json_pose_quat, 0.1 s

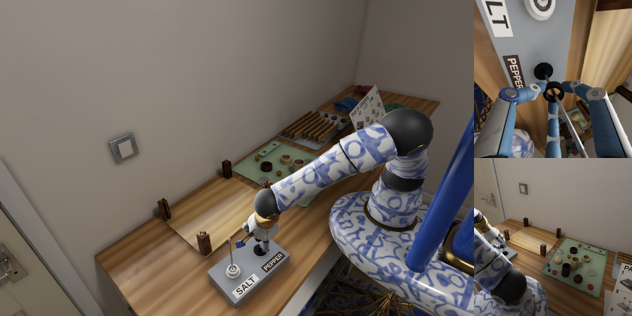R 329 351 110, 31 -23 -92, 74 -55 38, 28, tips 0 -21 147, 20 12 147, -19 11 147. Base. Camera -47 794 812, 59 -58 -56, -72 -69 -6
{"arm": {"position": [0.329, 0.351, 0.110], "rotation": [0.175, 0.875, 0.443, 0.088], "gripper": 0.028, "thumb": [0.000, -0.021, 0.147], "index": [0.020, 0.012, 0.147], "middle": [-0.019, 0.011, 0.147]}, "base": [0.000, 0.000, 0.000]}

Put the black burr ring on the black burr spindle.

{"arm": {"position": [0.329, 0.352, 0.083], "rotation": [0.207, 0.866, 0.442, 0.105], "gripper": 0.014, "thumb": [-0.001, -0.007, 0.141], "index": [0.005, 0.002, 0.139], "middle": [-0.002, 0.001, 0.138]}}
